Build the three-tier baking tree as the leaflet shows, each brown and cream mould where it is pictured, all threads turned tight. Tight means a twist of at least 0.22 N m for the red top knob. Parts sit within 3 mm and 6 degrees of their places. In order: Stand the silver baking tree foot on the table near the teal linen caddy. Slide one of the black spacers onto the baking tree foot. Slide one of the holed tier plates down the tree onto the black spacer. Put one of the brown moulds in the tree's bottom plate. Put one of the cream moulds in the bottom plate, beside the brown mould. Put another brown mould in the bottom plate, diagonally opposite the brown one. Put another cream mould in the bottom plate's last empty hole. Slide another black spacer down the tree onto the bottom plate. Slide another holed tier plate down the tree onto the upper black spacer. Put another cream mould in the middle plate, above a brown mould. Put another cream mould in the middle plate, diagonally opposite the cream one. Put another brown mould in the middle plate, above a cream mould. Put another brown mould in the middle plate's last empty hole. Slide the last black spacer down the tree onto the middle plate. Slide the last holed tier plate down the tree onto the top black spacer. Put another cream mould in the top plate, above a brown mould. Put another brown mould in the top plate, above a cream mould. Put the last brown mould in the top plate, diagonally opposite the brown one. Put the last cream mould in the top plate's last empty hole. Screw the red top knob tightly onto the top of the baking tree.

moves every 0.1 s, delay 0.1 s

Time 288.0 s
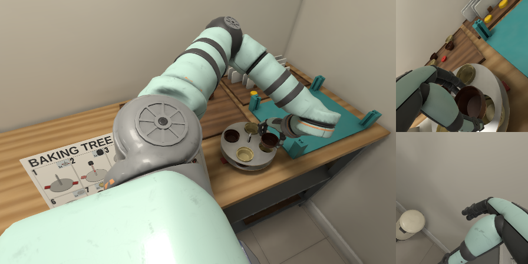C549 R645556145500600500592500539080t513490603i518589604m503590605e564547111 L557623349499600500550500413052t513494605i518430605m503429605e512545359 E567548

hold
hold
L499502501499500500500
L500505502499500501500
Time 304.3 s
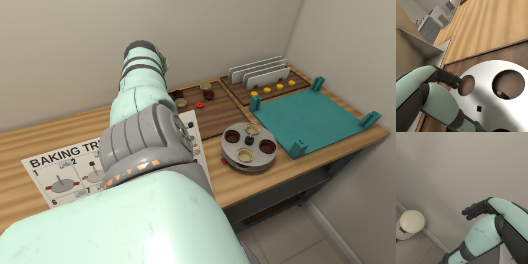C549 R645556145500600500592500539080t513490603i518589604m503590605e565547111 L445637401499600498541502591081t513510604i518412605m503412605e464557361 E567548

L500508500
L499513500500501500500
L499517500
L500515499
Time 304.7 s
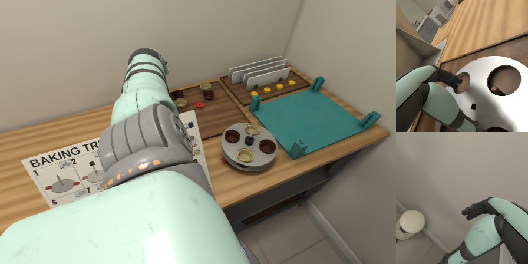C549 R645556145500600500592500539080t513490603i518589604m503590605e565547111 L445642401499600498542502591081t513510604i518412605m503412605e465561361 E567548

L500510499
L500504500
hold
hold
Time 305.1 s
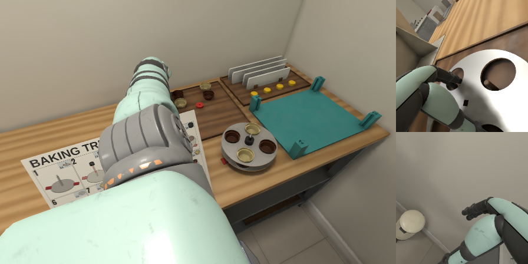C549 R645556145500600500592500539080t513490603i518589604m503590605e565547111 L445646401499600498542502591081t513510604i518412605m503412605e467568360 E567548

Lt500494501i500503501m500503500
Lt500492501i500505501m500505500
L499499500m500505500
Lt500497500i500504500m500505500
Li500501500m500501500
